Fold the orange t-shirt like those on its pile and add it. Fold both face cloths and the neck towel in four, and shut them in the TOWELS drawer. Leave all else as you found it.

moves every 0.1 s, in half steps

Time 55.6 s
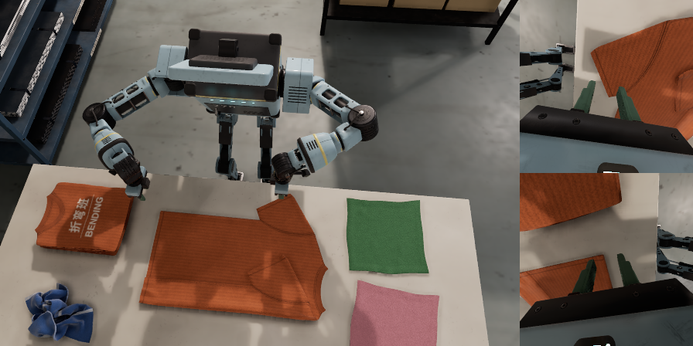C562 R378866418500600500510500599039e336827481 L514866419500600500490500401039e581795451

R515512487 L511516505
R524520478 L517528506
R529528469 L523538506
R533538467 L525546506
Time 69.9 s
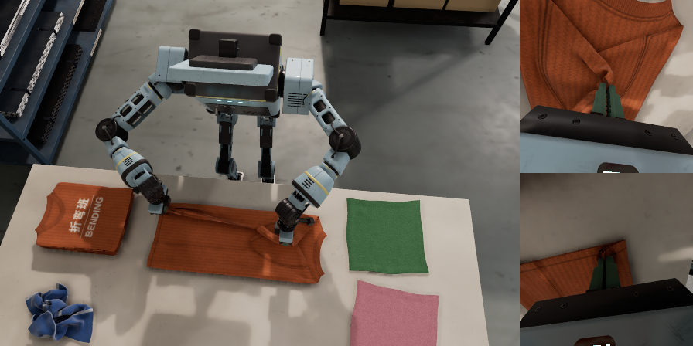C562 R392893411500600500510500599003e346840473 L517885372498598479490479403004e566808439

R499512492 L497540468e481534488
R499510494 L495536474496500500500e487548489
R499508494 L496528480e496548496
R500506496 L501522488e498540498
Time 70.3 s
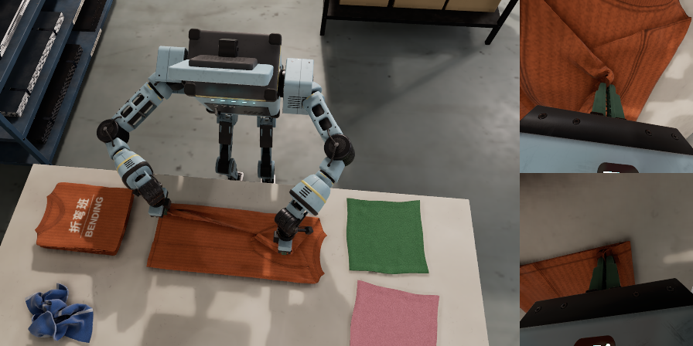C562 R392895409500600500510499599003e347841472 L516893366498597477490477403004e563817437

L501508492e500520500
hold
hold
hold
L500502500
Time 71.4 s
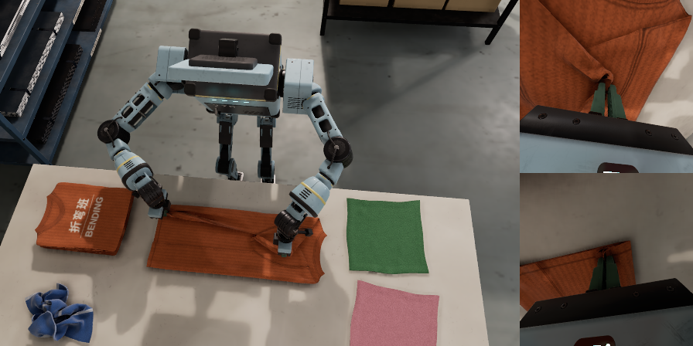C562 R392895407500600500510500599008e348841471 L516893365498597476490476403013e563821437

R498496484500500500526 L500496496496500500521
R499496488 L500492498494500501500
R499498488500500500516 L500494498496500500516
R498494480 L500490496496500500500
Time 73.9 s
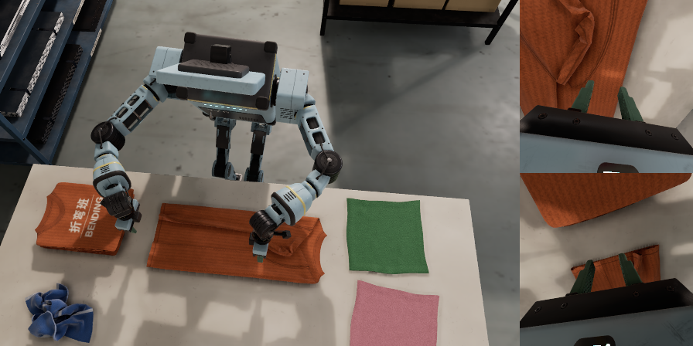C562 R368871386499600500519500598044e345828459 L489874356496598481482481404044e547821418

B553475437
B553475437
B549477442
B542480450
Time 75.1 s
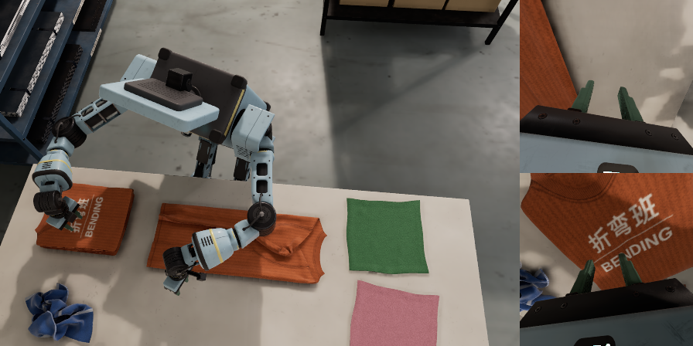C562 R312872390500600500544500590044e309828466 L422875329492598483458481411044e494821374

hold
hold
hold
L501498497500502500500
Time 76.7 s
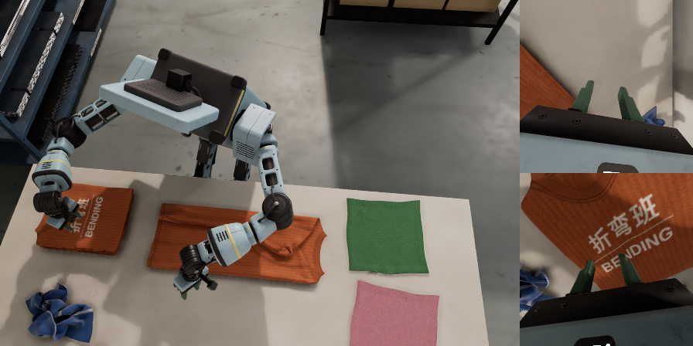C562 R312872390500600500544500590044e309829466 L433864322482594471431467436044e509808377

L538474491486528502500e548468517
Re500500500 L541478493486528502500e551470522
L545482496487530502500e552472524
L547480500486530502500e556472529
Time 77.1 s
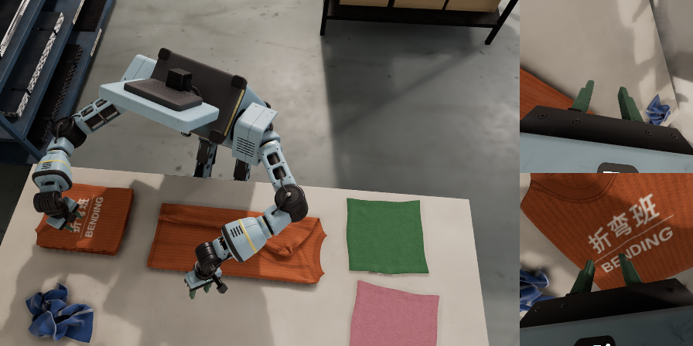C562 R312872390500600500544500590044e309828466 L442860320474590466419460456044e520801381

L546480504485530505500e560476533
L546484509485530505500e559482534
L546488513484532508500e563490539
L542486518483532510500e566492544
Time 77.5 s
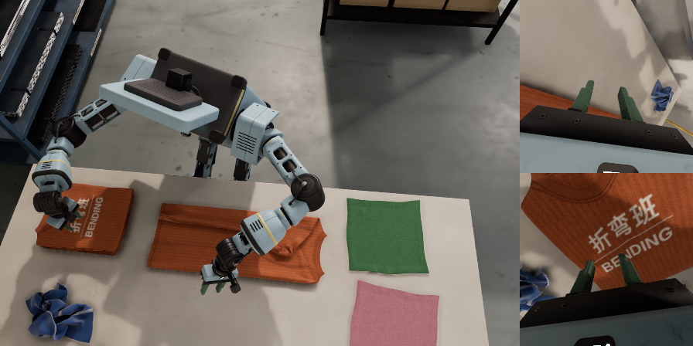C562 R312871389500600500544500590044e309828466 L452856322461584462414452482044e533797389

L538492524481530511500e560502542
L532492529480530514500e559506545
L525494534477528518500e561516548
L516494539475528521500e559524549
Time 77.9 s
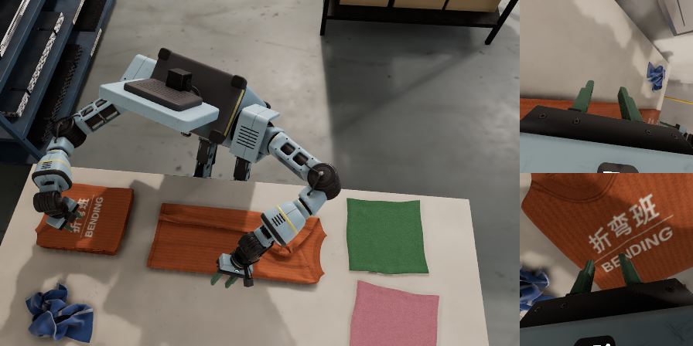C562 R312872390500600500544500590044e309828466 L459854328444573460419443509044e547799399

L507492543474526524500e550532545
L498488546472524525500e548538545
L490488545471520527500e542548542
L489488541471516527500e537556540
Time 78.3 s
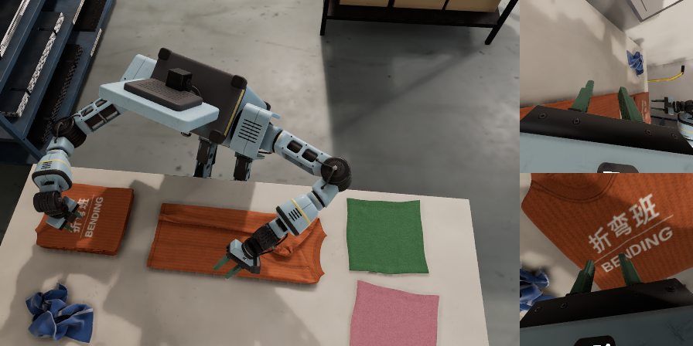C562 R312871390500600500544500590044e309828466 L459852338425552459434433536044e558807409

L494490529475508523500e527562534
L505498511485502519500e522564527
L515512490494496514500e514558520
Re500504500 L524526475503490510500e506558513
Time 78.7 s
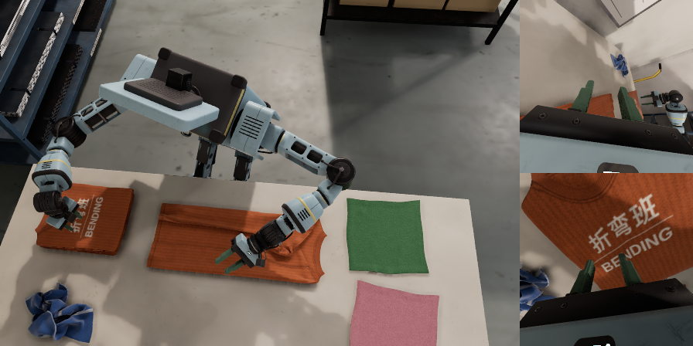C562 R312872390500600500544500590044e309828466 L459852341418535455445430546044e563820414

L526534470508490507500
L519540466512490506500
L507550472515494504500
L495542476512496503500e481552487
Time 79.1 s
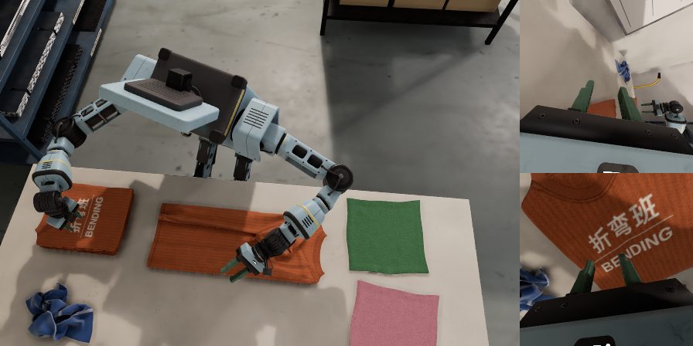C562 R312871390500600500544500590044e309828466 L463860334419535453446424537044e561833415

L482544480512500503500e475548481
L470542483512502501500e471544476
L459542489512504501500e466542472
L449536491511506499500e462536467
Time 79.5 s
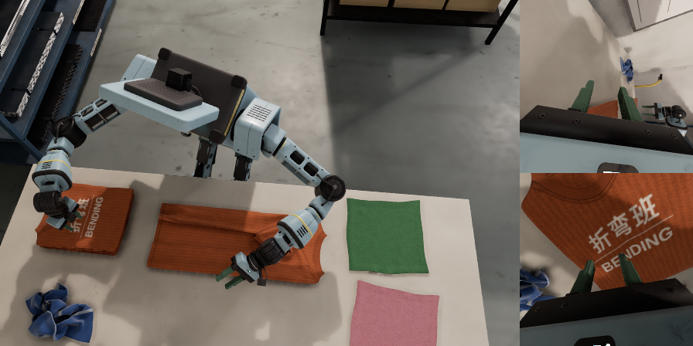C562 R312872390500600500544500590044e309828466 L456870331418538458447421530044e555844410

L442534495510508497500e456534464
L437530495512510497500e452528461
L433530494515510495500e443524454
L433530490522510491500e437520453
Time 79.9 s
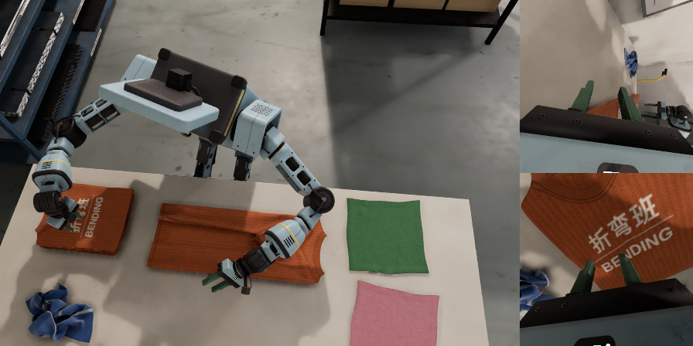C562 R312871390500600500544500590044e309828466 L443877330416544467447419527044e544850401

L437530488534506488500e427518451
L446530488544500485500e423512450
L453524489549496481500e422506453
L459518493548494479500e421500456
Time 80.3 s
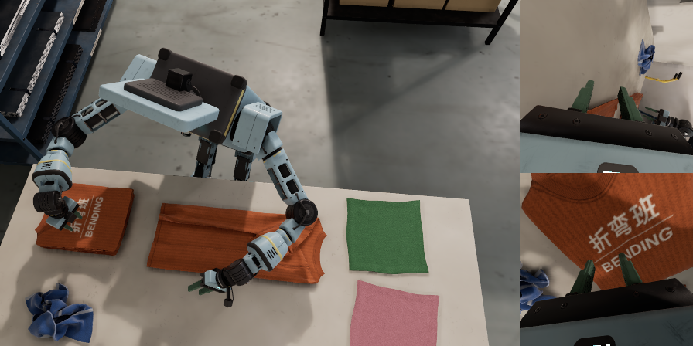C562 R312872390500600500544500590044e309828466 L430883327421560485439421503044e528853391

L462512499545492478500e424494461
L463506507543492475500e423486464
L460500515542494471500e419480466
L454492524536498469500
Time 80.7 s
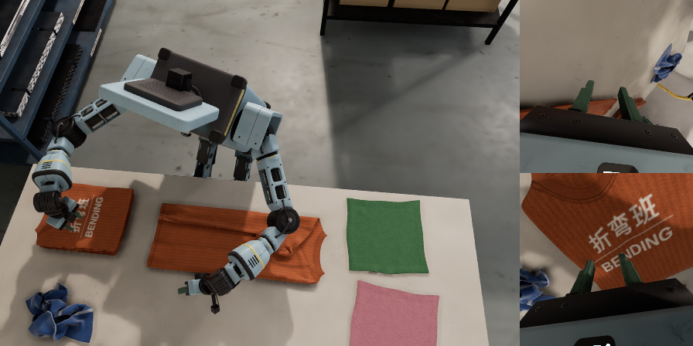C562 R312871389500600500544500590044e309828466 L422884329434575504426437475044e511851383

L444486536526504467500
L438482546513512467500
L437484553501518471500e426460480
L442486550494522474500e438456486
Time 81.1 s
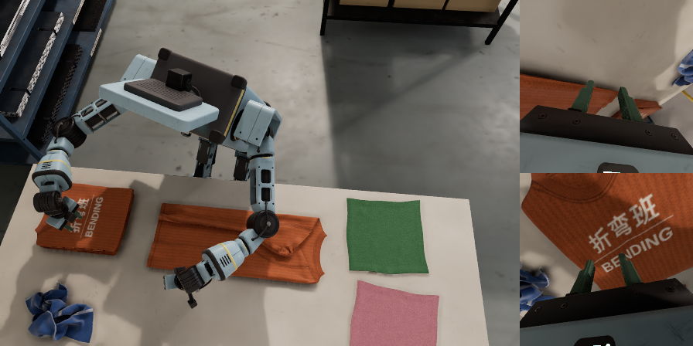C562 R312872390500600500544500590044e309828466 L409881338455588517412459475044e493843378

L451486546491522478500e444458489
L458488542490520480500e449462491
L465490537490518480500e454464496
L471490532489516481500e456466497
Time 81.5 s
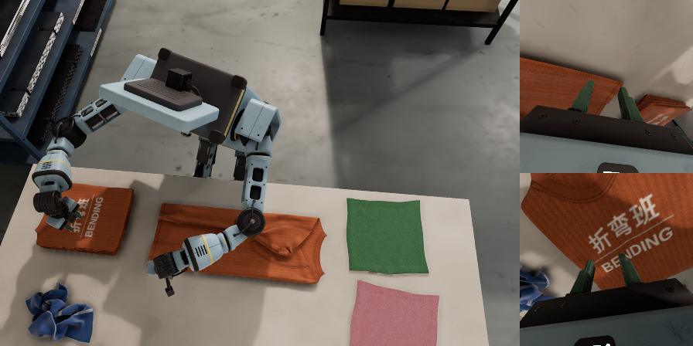C562 R312872390500600500544500590044e309828466 L400878347472595516404473491044e482835376

L475490527489514481500e460466499
L480492523489514481500e463468502
L486490518488512484500e468472502
L489490514489510486500e475474503
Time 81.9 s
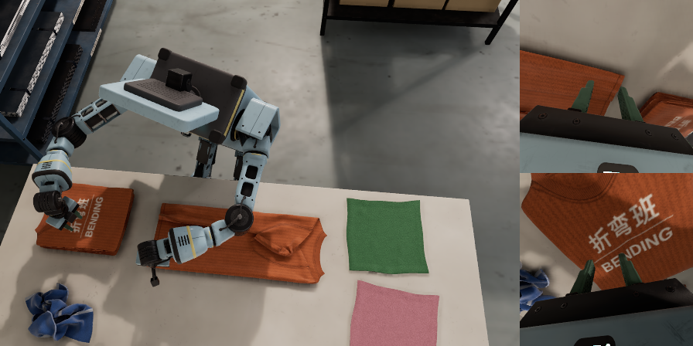C562 R312871390500600500544500590044e309828466 L395876352487599509401487503044e474828376

L491492513491508486500e478476504
L492492511492506488500e478482504
L495492507493506490500e482484504
L496496506494504492500e488484503
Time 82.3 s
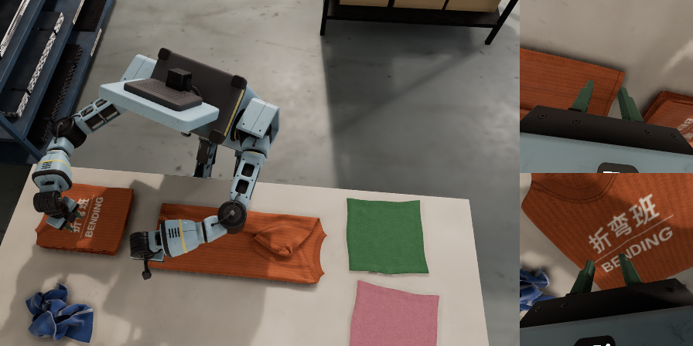C562 R312871390500600500544500590044e309828466 L394874354496600503400496509044e469823377

L498496505495504494500
L499496503496502495500
L498498501496502497500
L498500501
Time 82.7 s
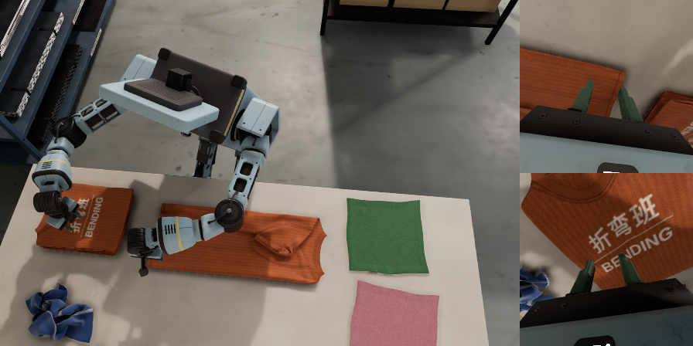C562 R312871390500600500544500590044e309828466 L393874355500600500401500511044e467822377

hold
hold
R507500505500496500500
R516500510500490500500
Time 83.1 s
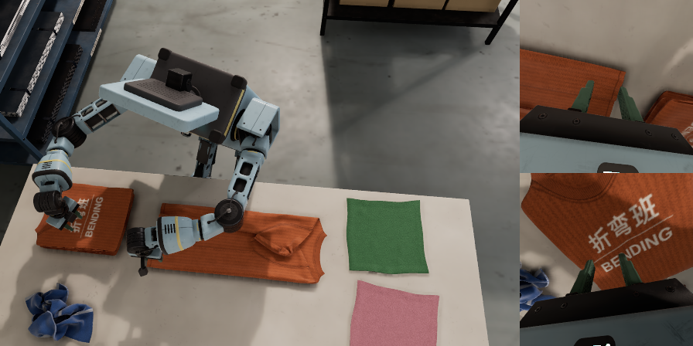C562 R313871390500600500543500590044e309828466 L393874355500600500401500511044e467822378

R525500515500484500500
R534500519500480500500 L498500501
R541502525500474500500
R546502527502470499500 L498500501
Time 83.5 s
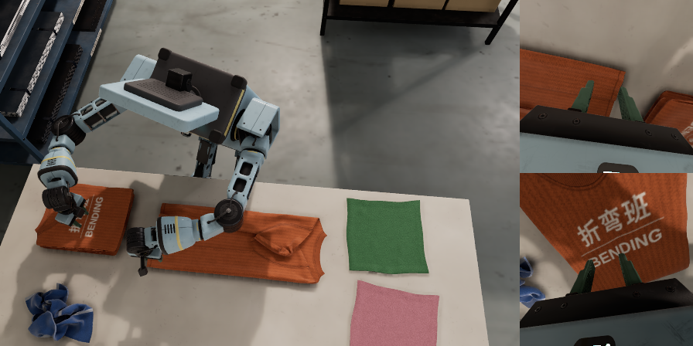C562 R320872394499600500529500596044e307830469 L393874355500600500401500511044e467822378

R546500527502470499500 L498500501
R545500525500470500500
R544502523499470498500 L497500499
R546502522501470497500 L496502500
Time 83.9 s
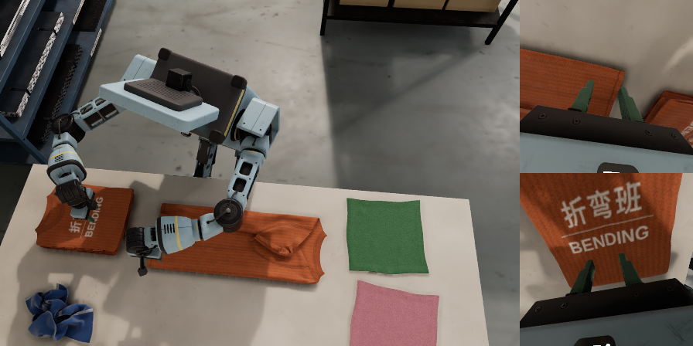C562 R330872399499600500506500600044e306831472 L393874355500600500401500511044e467822378

R544500523502470499500 L496502502
R544500523500470500500
R544500523500470500500 L498500501
R544502521502470499500 L498502501
